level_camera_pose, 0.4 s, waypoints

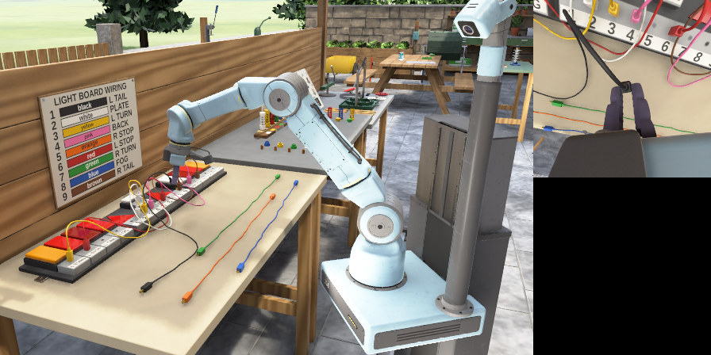R -277 484 1346, -20 98 -2, -13 0 99, 12. Base. Camera 1460, 0 33 94, 100 0 0
R431621587480598498487500599012 B500500500

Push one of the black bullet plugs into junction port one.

R414622572453588509517499598000
